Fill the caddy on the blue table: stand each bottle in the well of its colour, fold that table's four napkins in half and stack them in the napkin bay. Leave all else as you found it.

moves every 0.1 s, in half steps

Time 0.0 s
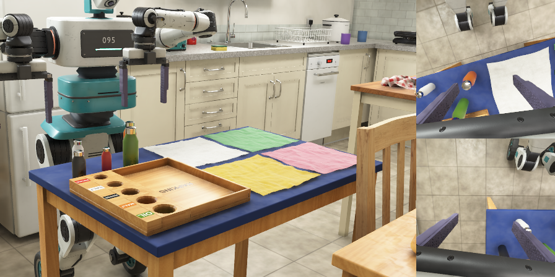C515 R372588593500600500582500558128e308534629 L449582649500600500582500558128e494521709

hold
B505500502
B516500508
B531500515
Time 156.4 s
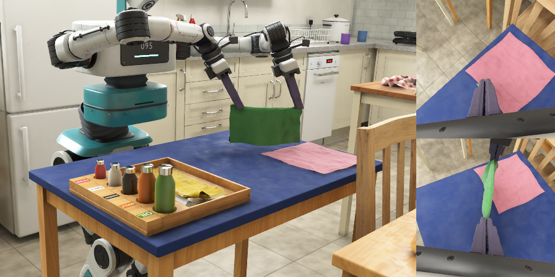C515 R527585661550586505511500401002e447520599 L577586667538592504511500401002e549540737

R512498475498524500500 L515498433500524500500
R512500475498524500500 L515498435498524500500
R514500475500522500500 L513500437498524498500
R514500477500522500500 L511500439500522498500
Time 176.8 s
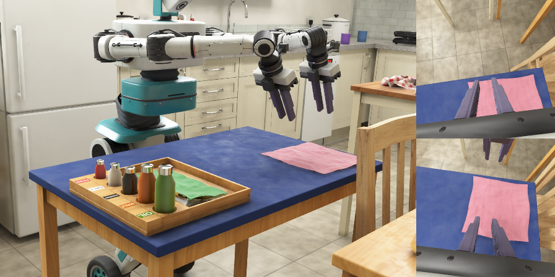C515 R564587639536587534567501426028e464536632 L602588673528593526568500426029e561537729

B541500500
B528500500
B514500500
hold
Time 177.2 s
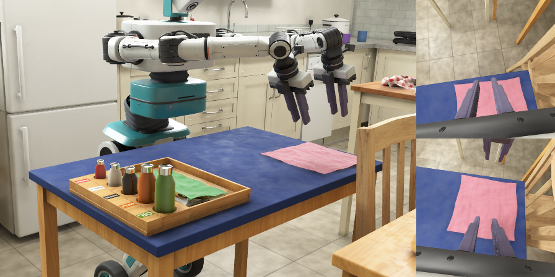C515 R572587631536587534567501426028e474536622 L610588665528593526568500426029e570537720

hold
hold
hold
hold
hold
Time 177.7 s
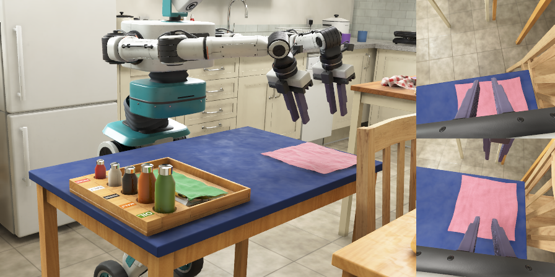C515 R572587631537587534567501426028e473536622 L609588666528593525568500426029e570537720

R500512500 L500510500
R500524500 L500524500
R498538500 L500538500
R498548500 L498548500
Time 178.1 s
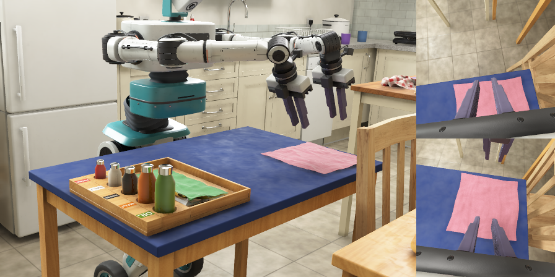C515 R571592631536587534567501426028e473538622 L609592666528593526568500426029e571539720

R500556500 L500556500500502500500
R498562500 L500562500
R498564500 L500564500
R498564500 L498562500
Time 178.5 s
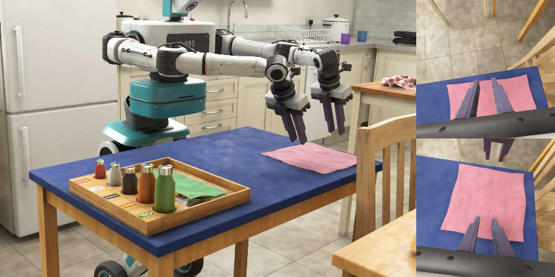C515 R571605631536587534567501426028e473545621 L609606666528593525567500426029e571546721

R498558500 L498558500
R498552500 L498552500
R500540500 L500540500
R500528500500502498500 L500528500
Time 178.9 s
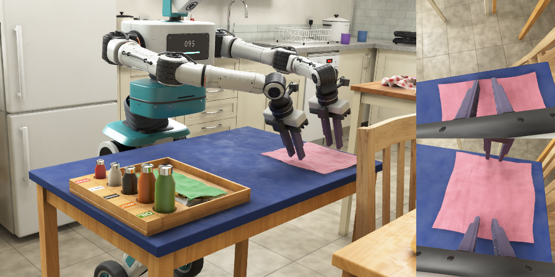C515 R571617631537587534567501426028e473551622 L609617666528593525567500426029e570552721

R500514500 L500514500
hold
R500500500 L500500498
hold
L500500500
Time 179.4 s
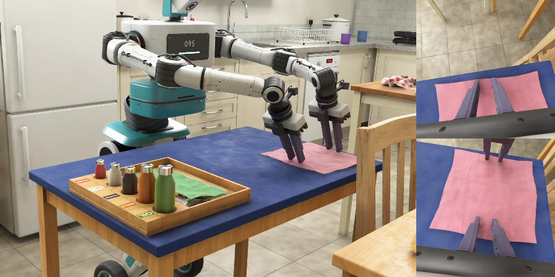C515 R571619631538586534567500426028e472552622 L609619666528593525567500426029e570553721

R500502500 L500502500
R500506500 L500504500
R500508500
R500506500 L500502500
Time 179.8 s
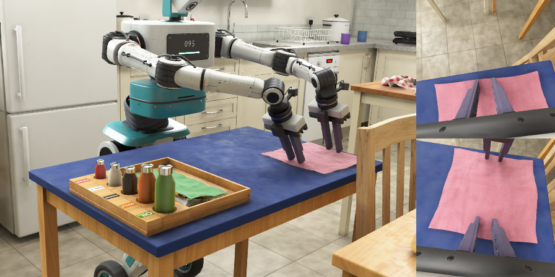C515 R571619631538586534567500426028e472552622 L609619666528593525567500426029e570553721

R500508500 L500502500
R500510500 L500504500
L500504500
L502504500
hold
L500506500
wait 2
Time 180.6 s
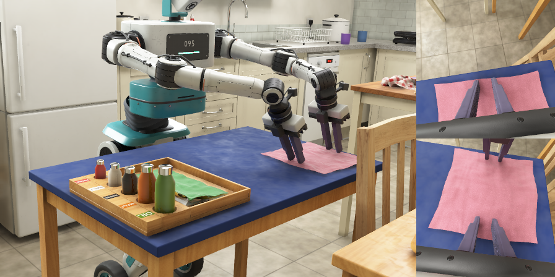C515 R571619631538586534567500426028e472553622 L609620666528593525567500426029e570554721

R500510500498500502494 L502506500500500502493
hold
L500506500500500500493
hold
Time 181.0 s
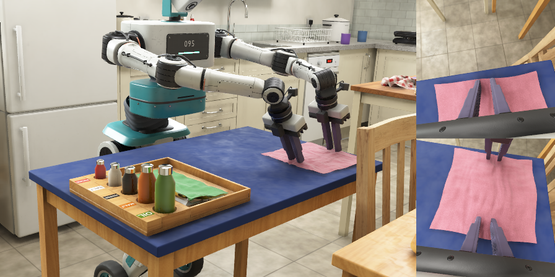C515 R571619632537587533567500426023e472552622 L609620666528593525567500426022e570554721

hold
hold
R500510500500500500494 L500506500500500502495
hold
hold
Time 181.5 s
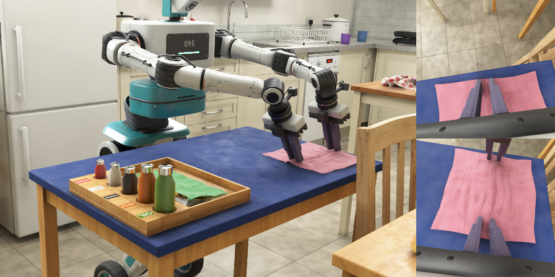C515 R571619632538586534567500426017e472553622 L609620666528593525567500426018e570554721

L502506500500500500500
R500510498500500500495 L502506500500500500495
hold
hold
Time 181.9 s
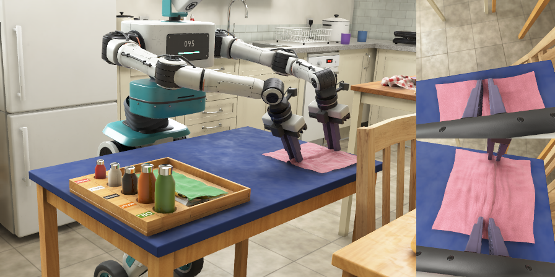C515 R571619632538586534567500426013e472553622 L609620666528593525567500426013e570554721

R500512498498500502500
hold
hold
R500512498500500500494 L500508500500500500494
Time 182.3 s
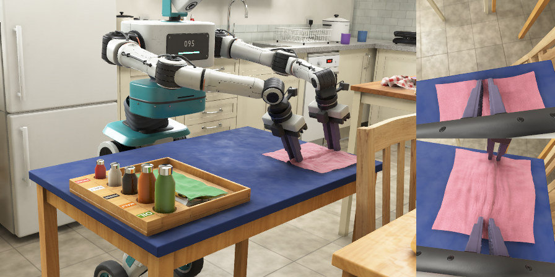C515 R571619632537586534567500426013e472553622 L609620666528593525567500426013e570554721

R500514498500500500494 L500508500500500500494
R500514498498500502494 L500508500500500502494
R500514496498500502495 L502508500500500502495
hold
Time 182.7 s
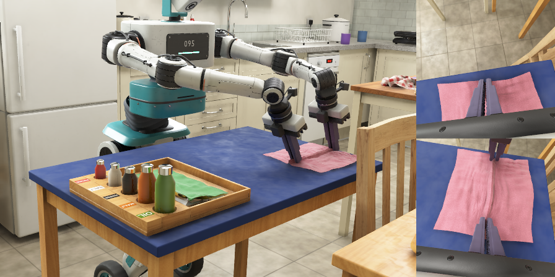C515 R571619632537586534567500426002e472553622 L608620666528593525567500426005e570554721

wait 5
R500512496 L502506500
R500510496 L502504500
R500508496 L502502500
R500506496 L502500500
R500504496 L502498500
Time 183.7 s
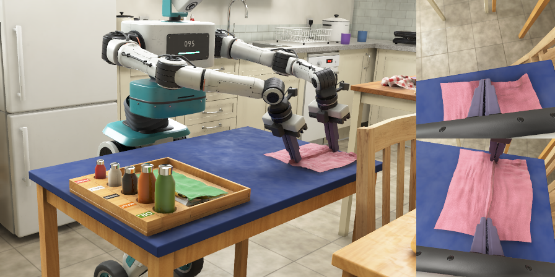C515 R571619632537586534567500426002e472553622 L608620666527593525567500426002e570554721

R500502496
L500498500
R500502498
hold
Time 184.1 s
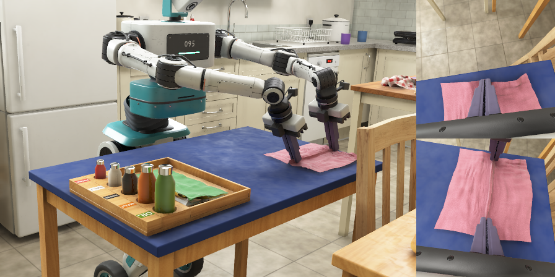C515 R571619632537587534567500426002e472552622 L608619666527593525567500426002e570553721

hold
hold
R500492498 L502494500
R500484498 L500486500
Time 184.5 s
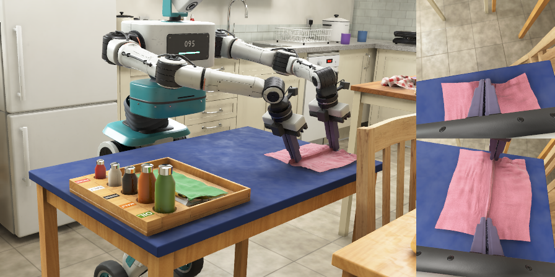C515 R571618631537587533567500426002e472552622 L609618665527593525567500426002e570553721

R500478500 L500480502
R500476502 L500480502502500500500
R500476502 L500480500
R500476500 L500478500
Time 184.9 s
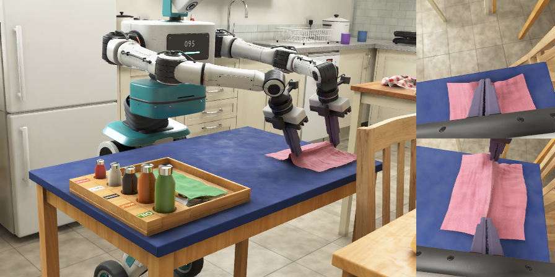C515 R571613632537587533567500426002e472549621 L609614665527593525567500426002e570551721

R500476500 L500474500
R500474500 L500474502
R500474500 L500476500
R500474500 L500474500
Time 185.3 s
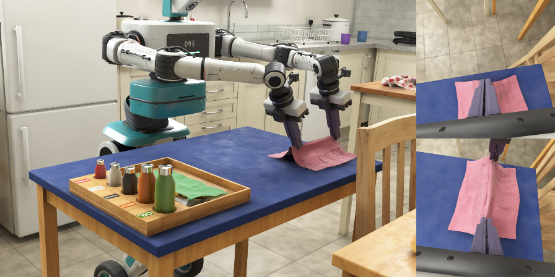C515 R571608632537587533567500426002e472547621 L609608666527593525567500426002e571548721

R500474500 L500472500
R500472500 L500472500
R500472500 L500474500
R500472500 L500474500
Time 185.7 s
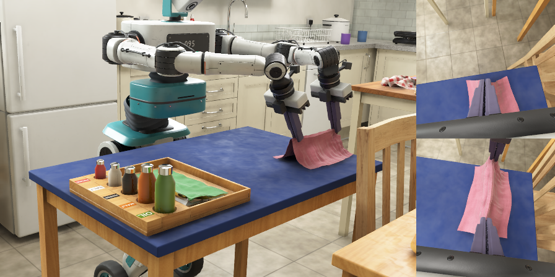C515 R571601632537587533567500426002e471544620 L609602666527593525567500426002e571546721

R500474500 L500474500
R502474500 L500474500
R502474502 L500474500
R500476502 L500476500
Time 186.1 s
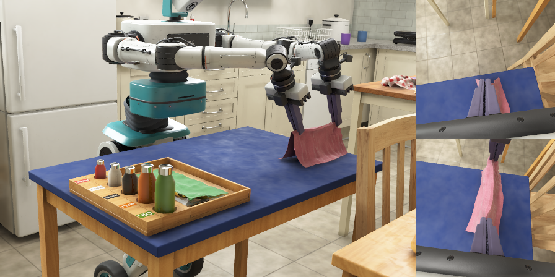C515 R571596632537587533567500426002e472541621 L609596665527593525567500426002e571543721

R500478500 L500478500
R500478500 L500478500
R500478500 L500478500
R500482500 L500480500
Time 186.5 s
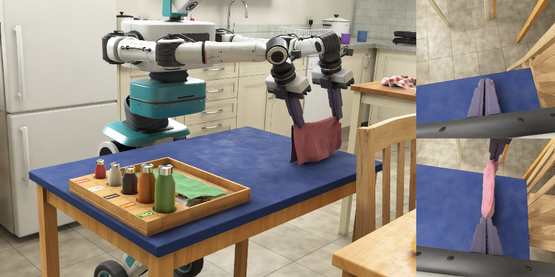C515 R571591632537587533567500426002e472538621 L609591666527593525567500426002e570540720

R500484500 L500484500
R500486500500502500500 L500486500
R498486502 L500488500500502500500
R498488502500504500500 L500488500500504500500
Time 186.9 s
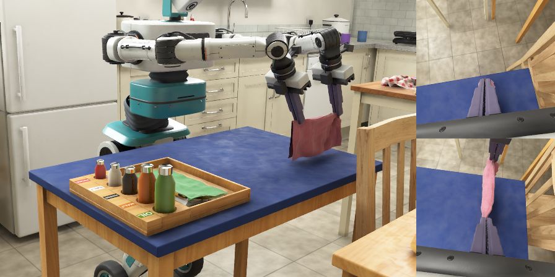C515 R571588632537587533566500425002e472536621 L608588665528593525566500425002e570539720

R497488508500506500500 L502488502500506500500
R495488512500508500500 L504488502500508500500
R493488517500510500500 L506488503500510500500
R492490519500512500500 L506488503500512500500
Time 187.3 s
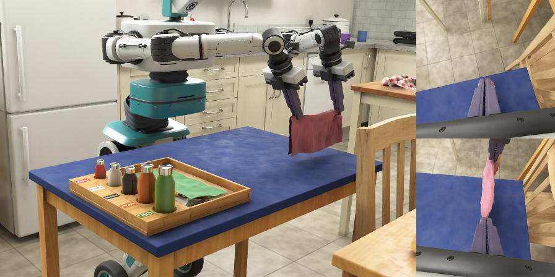C515 R570585635540587530561500421002e469535619 L610585666529593523561500421002e571537722

R490490525500514500500 L506490503500514500500
R490490527502516500500 L506490503502516498500
R490490531502518500500 L508490503502520498500e510490521
R489490533500520500500e485474493 L508490501500522500500
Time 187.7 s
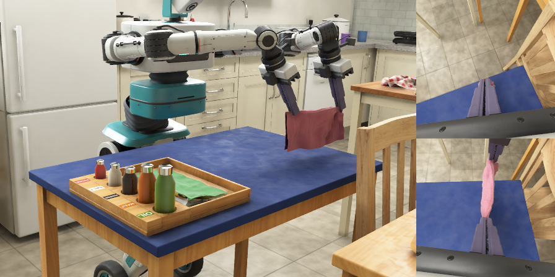C515 R568583641544586525550500413002e464532616 L611583667533592519549500413002e573536725

R489490537500522500500 L508490501500522502500
R489490537500524500500 L506492502500522500500
R489494539500524502500 L506494502500524500500
R491492543500524502500 L506494502500526500500
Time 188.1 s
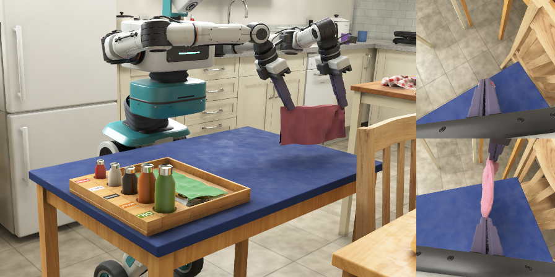C515 R565581650547587517534500406002e462525615 L613581667536592513533501406002e576535730

R492494545500526500500 L504492502500526500500
R492494545500526500500 L504494502500526500500
R492494545502526500500 L504494500500526500500
R494494547502528500500 L502496502500526500500
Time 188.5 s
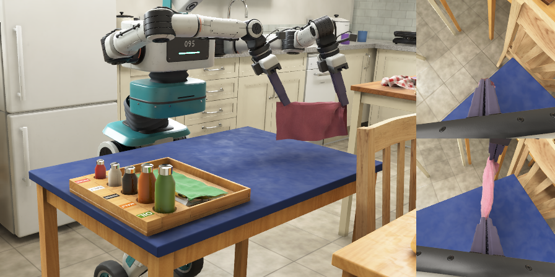C515 R564580660550586507514500401002e464519619 L613580667538592506514501401002e578535735

R496496547500528500500 L500496500500526498500
R496496545500526502500 L500496500500526498500
R497498542500524502500 L498498500500524500500
R499498542500524500500 L498498500498524500500
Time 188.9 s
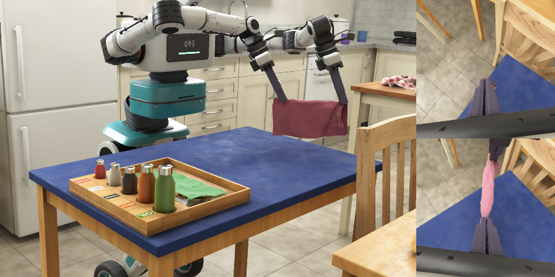C515 R563579670550587497495500400002e469512626 L613579667539592498494500400002e580535740

R499498542500524500500 L498498500500524500500
R501498540500524500500 L496498500500524500500
R501498536500524500500 L494500500500522500500
R503500536500522500500 L494500500500520500500
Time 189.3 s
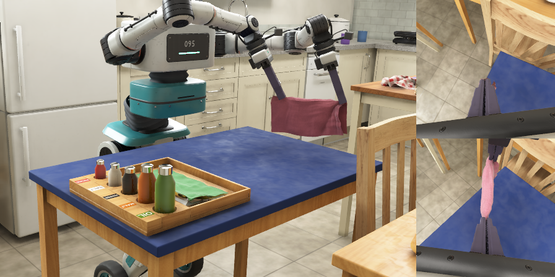C515 R563579678548587488477500403002e475508635 L612579667539592491477500403002e582536745

R503500534500520500500 L494500500500518500500
R502500530500516500500 L494500500500518500500
R501500518500510500500
hold
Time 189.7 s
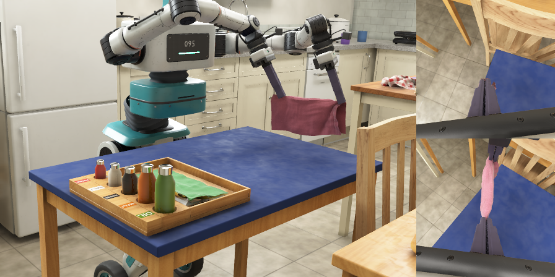C515 R564579683547587483467499406002e480506642 L611579668538592487468500405002e583537748

R500500500
hold
hold
hold
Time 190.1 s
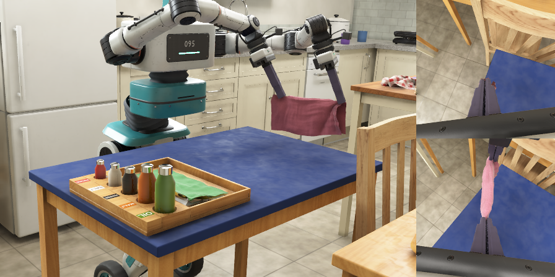C515 R564579683547587483467500406002e480506642 L611579667537592487468500405002e583537748

hold
hold
hold
hold
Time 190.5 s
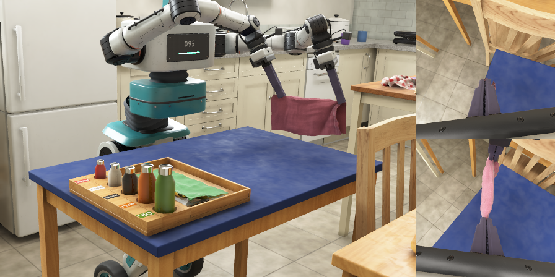C515 R564579683547587483467500406002e480506642 L611579667538592487468500405002e583537748

hold
hold
hold
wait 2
B498500500
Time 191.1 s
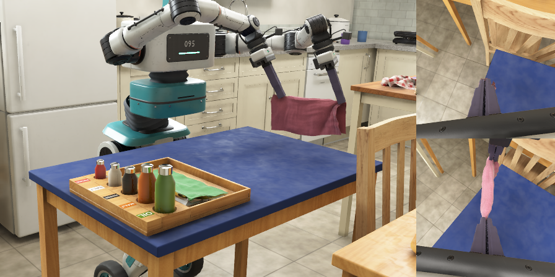C515 R564579683547587483467499406002e480506642 L611579667538592487468500405002e583537748

B490500500
B477500500
B463500500
B452500500
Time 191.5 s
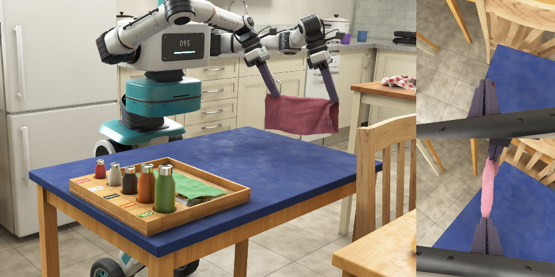C515 R558579690547587484467500406002e473506649 L605579674537592488468500405002e576537755

B445500500
B441500499
B441500499
B445500500
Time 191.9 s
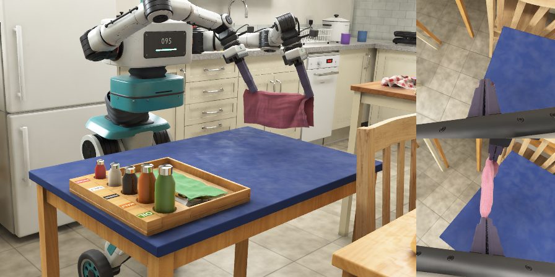C515 R542579705547587483467500406002e455506667 L589579689537592487468500405002e558537773

B453500500
B463500500
B476500500
B490500500
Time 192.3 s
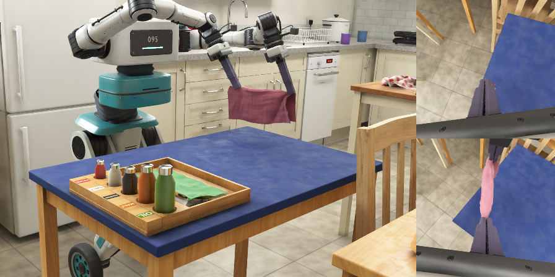C515 R527578720547587483467499406002e443506679 L574578704538592487468500405002e546537785

L502502498 B499500496
B502500488
B501500478
R498498500 L498498498500502500500 B500500469
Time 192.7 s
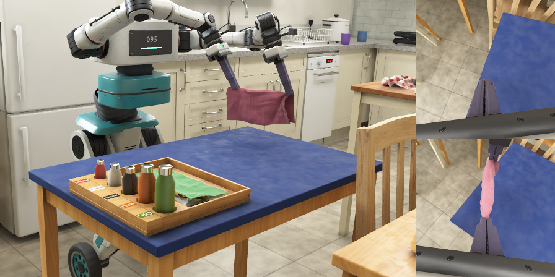C515 R526579716546587482464499407002e440506678 L572579698537592486464500407002e547537780

B499500461
R500500498 B499500453
L498500498 B499500446
R498500498 B500500439
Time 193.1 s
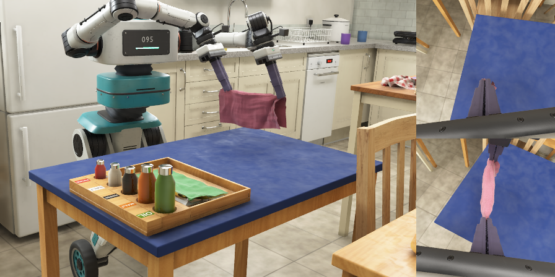C515 R517579702543587475451499413002e427506676 L561579677534592481451500413002e547537762

B500500433
B500500429
B500500425
L500500498 B500500422
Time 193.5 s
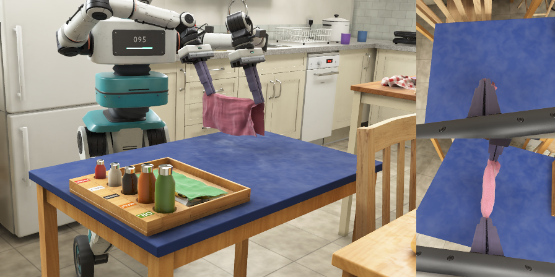C515 R500579682537587467434500425002e407506676 L538579649529592474433500425002e543537735

R500500498500502500500 B500500421
B500500420
B500500421
B500500422
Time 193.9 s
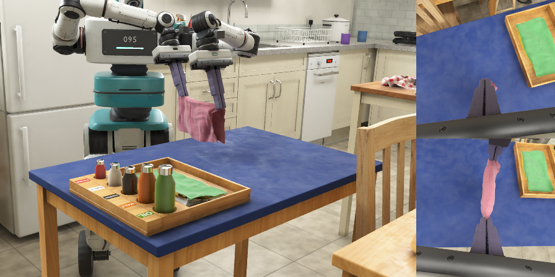C515 R477579665528587459417500444002e385506682 L505579623522592468417500444002e531537705

B500500425
B500500429
R500500502 B500500434
B500500440
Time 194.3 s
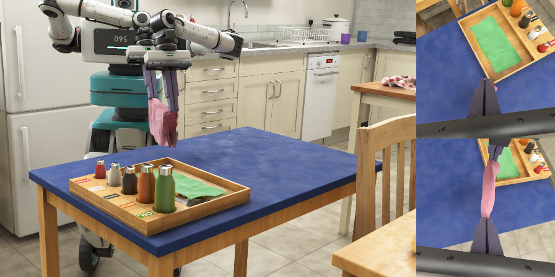C515 R453579655518587453407500464002e367506692 L471579608515592463407500463002e514537682

B500500446
L502500502 B500500453
B500500461
R502500500 B500500470
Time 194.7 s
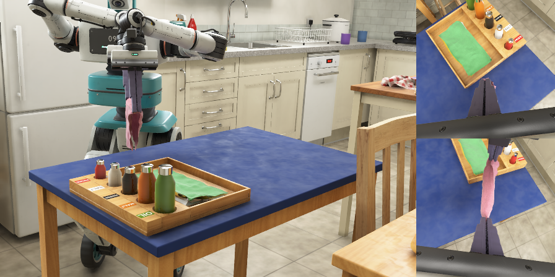C515 R435579651511587451402500478002e356506700 L447579602509592462403500478002e501537669

L502500500 B500500479
B500500488
R502500500500498500500 L502500500 B502500498
B509500510
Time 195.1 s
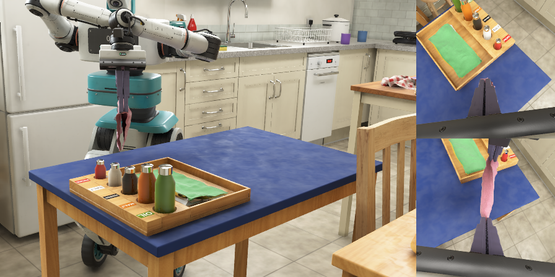C515 R431579650509587451402500482002e354506703 L440579601507592461402500482002e497537666

R502500500500500500500 B520500524
L502502498 B533501537
L504502498 B544502548
R502502498 B552503557
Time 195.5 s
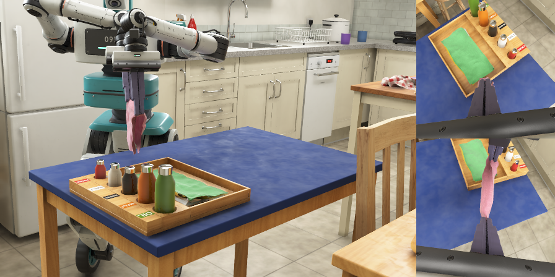C515 R440578639514587452404500471002e358506683 L455579592511592462404500471002e505537662

B558503564
L502502500 B562504569
L502502500500498500500 B563504571
B562504570
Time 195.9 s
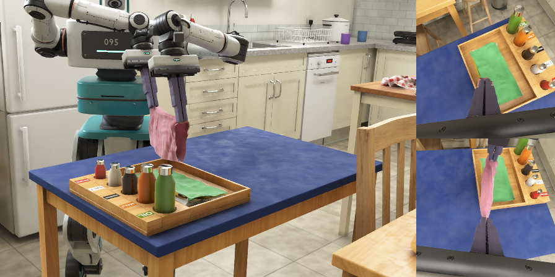C515 R462579620524587456412500452002e373506646 L487579576519592465412500452002e521537656

B559504567
B554504561
B547503552
B537502542
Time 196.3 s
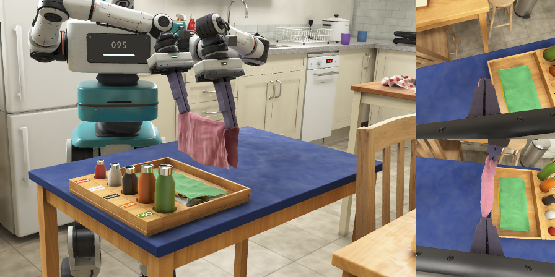C515 R486579607531587461423500437002e392506616 L518579569525592470423500436002e536537653

L498498500 B526501530
R498498502 L496496500 B514500516
R496498500
L496496500
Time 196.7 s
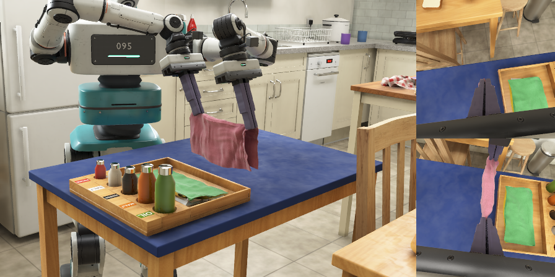C515 R493579604534587463427500432002e400506607 L527579567527592471427500432002e540537652

hold
hold
hold
hold
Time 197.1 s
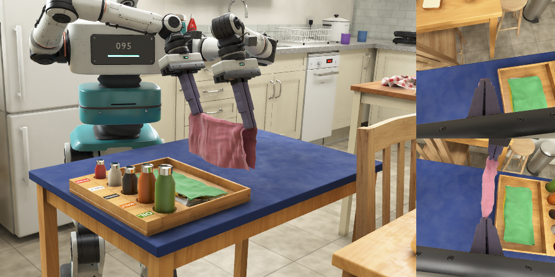C515 R492579604534587463426500432002e399506607 L527579567527592471427500432002e540537652

hold
hold
hold
hold
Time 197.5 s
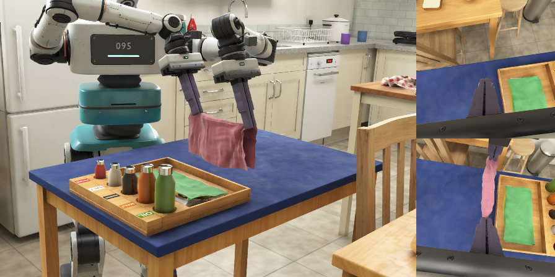C515 R493579604534587463426500432002e399506607 L527579567527592471427500432002e540537652

hold
hold
hold
hold
